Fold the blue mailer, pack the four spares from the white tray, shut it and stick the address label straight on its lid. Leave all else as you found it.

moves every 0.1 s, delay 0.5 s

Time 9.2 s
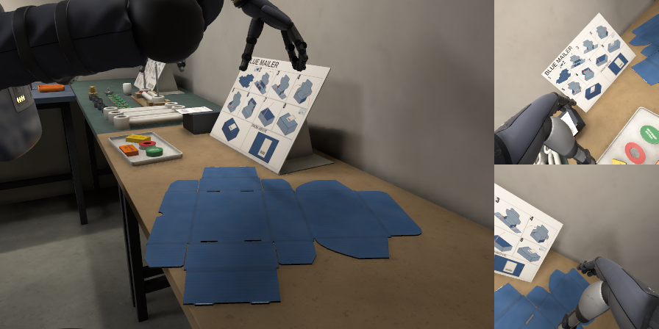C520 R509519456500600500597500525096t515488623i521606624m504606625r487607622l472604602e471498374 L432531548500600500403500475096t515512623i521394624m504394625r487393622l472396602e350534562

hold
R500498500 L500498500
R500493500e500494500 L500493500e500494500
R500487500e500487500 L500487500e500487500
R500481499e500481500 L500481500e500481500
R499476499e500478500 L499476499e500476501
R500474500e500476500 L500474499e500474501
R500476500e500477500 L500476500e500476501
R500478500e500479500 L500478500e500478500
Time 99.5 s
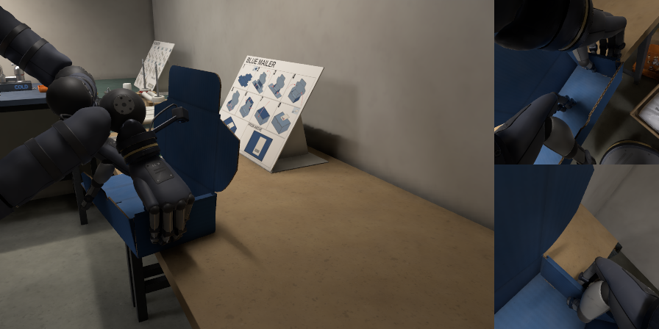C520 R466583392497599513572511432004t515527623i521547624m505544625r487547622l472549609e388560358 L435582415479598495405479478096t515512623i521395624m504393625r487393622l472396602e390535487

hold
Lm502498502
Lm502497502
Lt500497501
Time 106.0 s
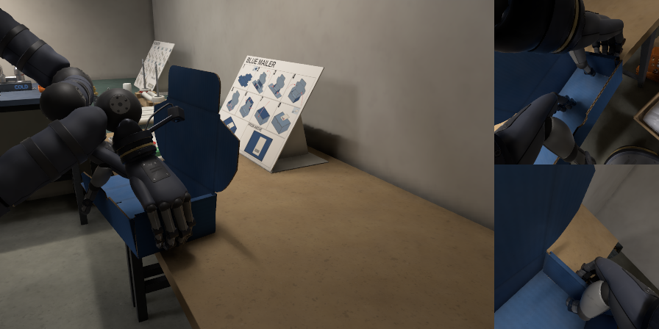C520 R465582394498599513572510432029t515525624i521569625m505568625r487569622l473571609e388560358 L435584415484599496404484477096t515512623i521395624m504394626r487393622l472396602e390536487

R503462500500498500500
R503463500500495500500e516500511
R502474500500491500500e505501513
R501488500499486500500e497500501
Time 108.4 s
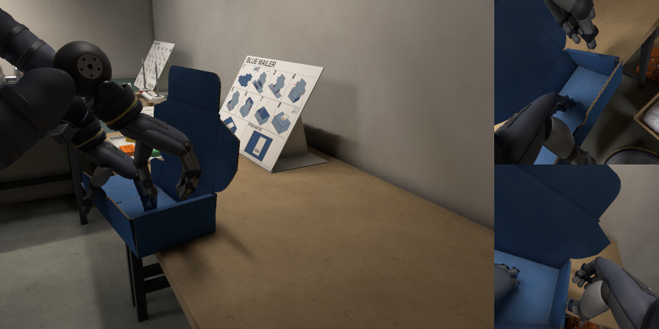C520 R464562393498600503592501539029t515525624i521569625m505568625r487569622l473571609e392549331 L435584415484599496404484477096t515512623i521395624m504394626r487393622l472396602e390536487

R504501498500482499500
R503502497500482500500
R502503497500481500500
R501503498500481500500
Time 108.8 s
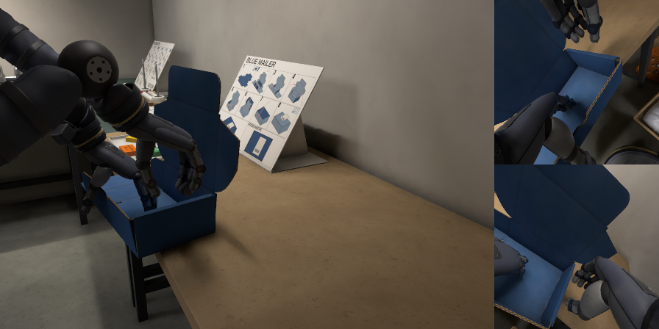C520 R465561392499600501578500562029t515525624i521569625m505568625r487569622l473571609e395543324 L435584415484599496404484477096t515512623i521395624m504394626r487393622l472396602e390536487

R501503498500482501500
R502503498500482501500
R502503497500482500500
R501503498500482500500
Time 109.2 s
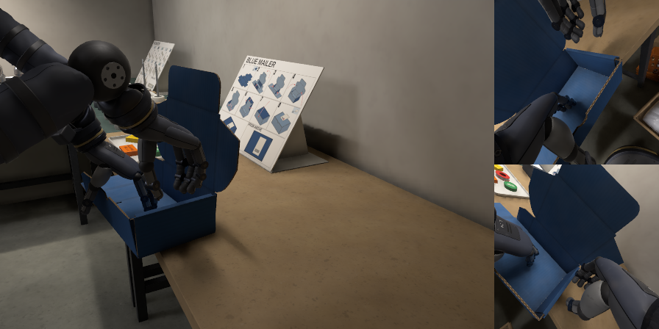C520 R465561391500600500558500581029t515525624i521569625m505568625r487569622l473571609e398538319 L435584415484599496404484477096t515512623i521395624m504393625r487393622l472396602e390536487

R501503498500482501500
R503503498500482501500
R503503499500482501500
R502503499500481500500
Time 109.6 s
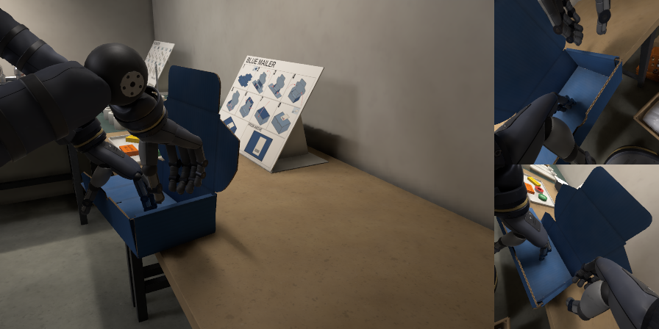C520 R465562390500600500534500594029t515525624i521569625m505568625r487569622l473571609e402533316 L435584415484599496404484477096t515512623i521395624m504393625r487393622l472396602e390536487

R502503499500481500500
R503503499500482501500
R503503500500482501500
R503503500500482500500
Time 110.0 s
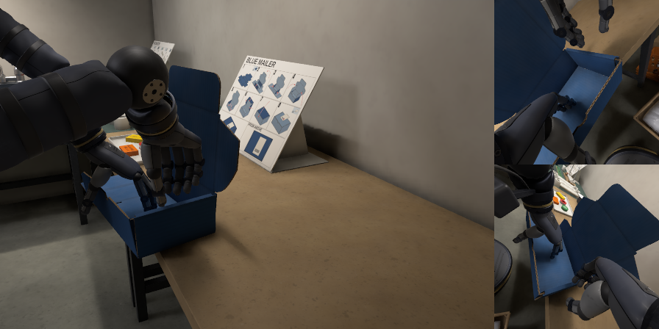C520 R464562389500600500508500600029t515525624i521569625m505568625r487569622l473571609e408530315 L435584415484599496404484477096t515512623i521395624m504393625r487393622l472396602e390536487

R503503500500482500500
R503503500500482501500
R503503500500482501500 Lm503489499
R503503501500482500500
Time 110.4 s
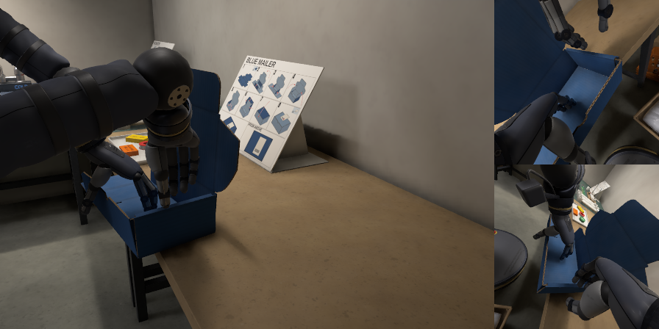C520 R464563389500600500480500598029t515525624i521569625m505568625r487569622l473571609e414528317 L435584415484599496404484477096t515512623i521395624m504393625r487393622l472396602e390536487

R503503501500486500500
hold
hold
hold
